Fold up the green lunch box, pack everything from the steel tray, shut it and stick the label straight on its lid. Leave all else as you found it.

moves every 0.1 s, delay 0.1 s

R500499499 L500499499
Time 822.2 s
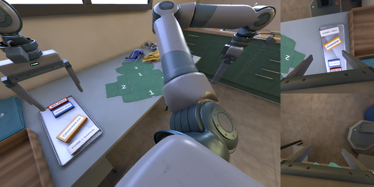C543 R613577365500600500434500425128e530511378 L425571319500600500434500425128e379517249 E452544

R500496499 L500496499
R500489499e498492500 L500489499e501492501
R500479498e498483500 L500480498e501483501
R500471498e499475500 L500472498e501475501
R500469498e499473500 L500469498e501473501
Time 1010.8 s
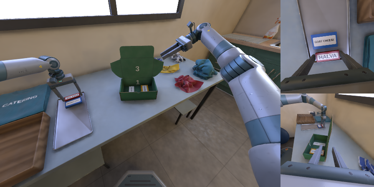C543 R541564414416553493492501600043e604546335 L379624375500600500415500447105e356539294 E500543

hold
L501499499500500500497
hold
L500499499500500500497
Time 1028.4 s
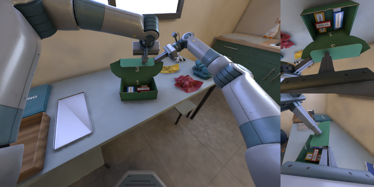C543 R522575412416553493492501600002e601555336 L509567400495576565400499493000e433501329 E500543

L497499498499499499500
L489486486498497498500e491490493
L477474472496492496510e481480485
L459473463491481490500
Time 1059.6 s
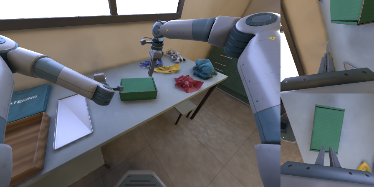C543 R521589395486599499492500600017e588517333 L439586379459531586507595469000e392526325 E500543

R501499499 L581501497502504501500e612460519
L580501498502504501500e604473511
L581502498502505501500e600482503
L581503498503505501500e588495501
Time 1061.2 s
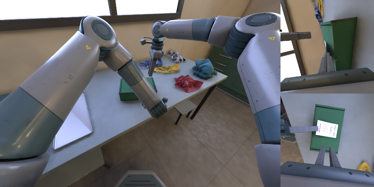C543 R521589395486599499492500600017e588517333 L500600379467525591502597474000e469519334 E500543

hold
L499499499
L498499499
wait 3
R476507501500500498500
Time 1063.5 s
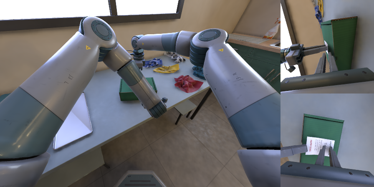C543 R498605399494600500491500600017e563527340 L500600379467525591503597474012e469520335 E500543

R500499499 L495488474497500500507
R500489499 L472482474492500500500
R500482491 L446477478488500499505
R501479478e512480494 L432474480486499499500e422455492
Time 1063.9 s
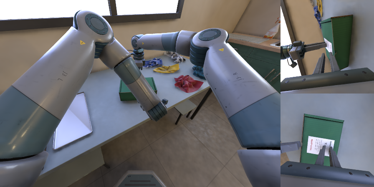C543 R498603398493600499491500600017e562526339 L496596371467530590502595469024e467516333 E500543

R502485464 L441477483489499499500e432461489
R504494458 L464485488493499499500e456477491
R505505464 L485493494
R504513479
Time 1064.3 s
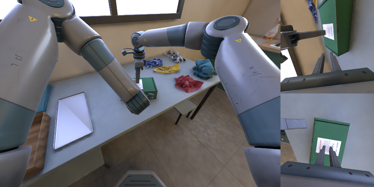C543 R499599388494600500491500600017e570518337 L479589366467541585504591458024e446503331 E500543

R502517491
R500517497
R499512498
hold
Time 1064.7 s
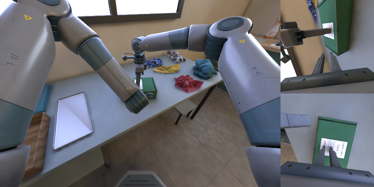C543 R499604384493600499491500600017e572519337 L478589366467541585504590458024e444502330 E500543

hold
hold
L500500500
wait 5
L500499500
hold
hold
R500489499 L480493500493500500505
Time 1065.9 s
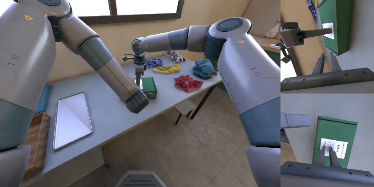C543 R499605384494600500491500600017e572520337 L478589367467541585504591458024e444503331 E500543

R503475499499500500508 L459486500485500499510
R518463501 L442480500479500498500e403468466
R535459502500500500507 L438477499478500497506e398472457
R550460505 L439477498478501498500e403480452
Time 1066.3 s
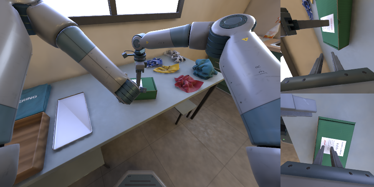C543 R501599384493600499491501600025e574517336 L468586367467552578505584446034e426496325 E500543

R558463506500500500507 L444479499479501498500e414490452
R559463507 L461485499485500498500
R555466506 L480491500492500499500
R539475504
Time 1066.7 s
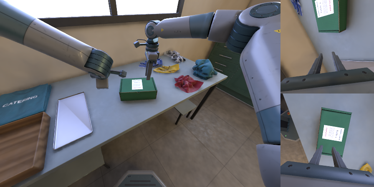C543 R519586387493600499491500600040e588511332 L449579367469571564507569427040e397491309 E500543

R522487501 L500498500
hold
hold
hold
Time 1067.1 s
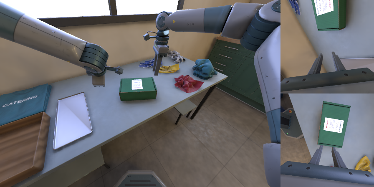C543 R528580388493600499491500600040e594509329 L447579367469572562507567426040e394491308 E500543

hold
hold
hold
hold
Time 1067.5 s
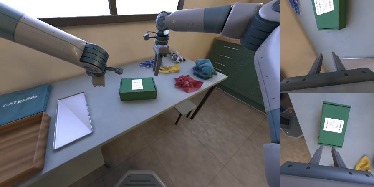C543 R528580388494600499491501600040e594509329 L447579367469572562507567426040e395491308 E500543

hold
hold
hold
hold
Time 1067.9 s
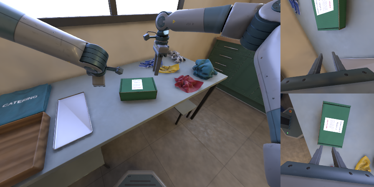C543 R528580388494600499491501600040e594509329 L447579367469572562507567426040e395491308 E500543

hold
hold
hold
hold
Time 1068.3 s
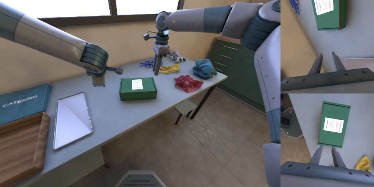C543 R528580388494600499491501600040e594509329 L447579367469572562507567426040e395491308 E500543

done
